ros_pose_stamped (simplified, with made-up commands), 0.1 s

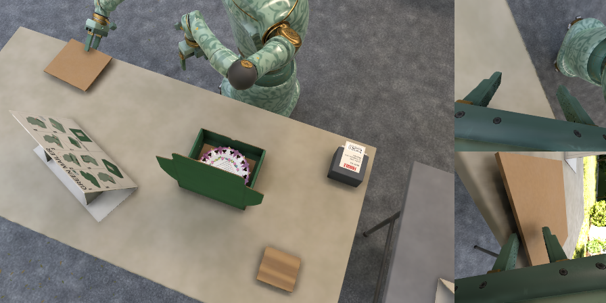R 761 -311 773, 69 44 -57, 48 30 82, 40. L 429 69 906, 5 -1 -100, -100 -5 -4, 92. Base. Camera 802 940 2140, -21 -35 -91, -87 50 1
right_pose: {position: {x: 0.7609, y: -0.3115, z: 0.7732}, orientation: {x: 0.426, y: 0.776, z: 0.409, w: 0.222}}
right_gripper: {position: 0.0404}
left_pose: {position: {x: 0.4289, y: 0.0693, z: 0.9060}, orientation: {x: -0.723, y: 0.690, z: -0.021, w: 0.010}}
left_gripper: {position: 0.0924}
base: {forward: 0.0000, left: 0.0000, turn_left: 0.000}

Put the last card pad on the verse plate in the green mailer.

right_pose: {position: {x: 0.7654, y: -0.3085, z: 0.7847}, orientation: {x: 0.427, y: 0.774, z: 0.410, w: 0.225}}
right_gripper: {position: 0.0274}
left_pose: {position: {x: 0.4288, y: 0.0693, z: 0.9060}, orientation: {x: -0.723, y: 0.690, z: -0.021, w: 0.010}}
base: {forward: -0.0001, left: -0.0002, turn_left: 0.000}
